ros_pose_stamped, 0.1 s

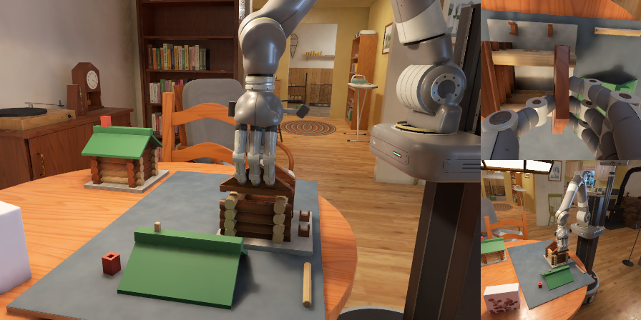R 489 122 177, 1 4 -100, 24 97 4, 11, tips 0 -18 175, 30 16 177, 0 16 178, -30 16 178. Base. Camera 566 832 404, -6 -96 -27, -100 5 2
pose: {position: {x: 0.4887, y: 0.1215, z: 0.1770}, orientation: {x: 0.123, y: 0.992, z: 0.021, w: 0.002}}
gripper: {position: 0.0111}
thumb: {thumb_x: 0.0000, thumb_y: -0.0182, thumb_z: 0.1750}
index: {index_x: 0.0303, index_y: 0.0165, index_z: 0.1774}
middle: {middle_x: 0.0000, middle_y: 0.0162, middle_z: 0.1778}
ring: {ring_x: -0.0303, ring_y: 0.0161, ring_z: 0.1777}
base: {forward: 0.0000, left: 0.0000, turn_left: 0.000}

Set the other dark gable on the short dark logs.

pose: {position: {x: 0.4881, y: 0.1211, z: 0.1679}, orientation: {x: 0.123, y: 0.992, z: 0.033, w: 0.003}}
gripper: {position: 0.0000}
thumb: {thumb_x: 0.0000, thumb_y: -0.0071, thumb_z: 0.1710}
index: {index_x: 0.0303, index_y: 0.0102, index_z: 0.1751}
middle: {middle_x: 0.0000, middle_y: 0.0101, middle_z: 0.1752}
ring: {ring_x: -0.0303, ring_y: 0.0101, ring_z: 0.1751}
